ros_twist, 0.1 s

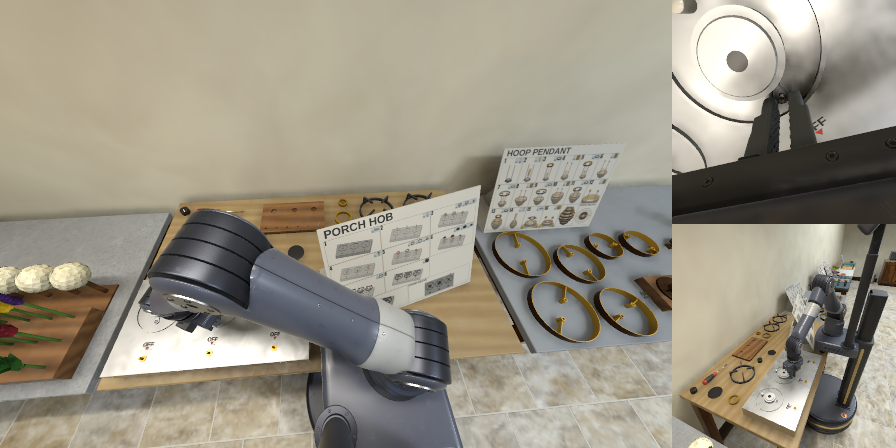R 203 493 81, 0 -1 -100, -45 -89 0, 12. Base. Camera 13 149 778, 59 -5 -81, -9 -100 0

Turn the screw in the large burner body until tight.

twist: {linear: {x: 0.000, y: -0.012, z: -0.003}, angular: {x: 0.02, y: 0.01, z: 1.98}}
gripper: {position: 0.012}
cmd_vel: {linear: {x: 0.000, y: 0.000}, angular: {z: 0.00}}
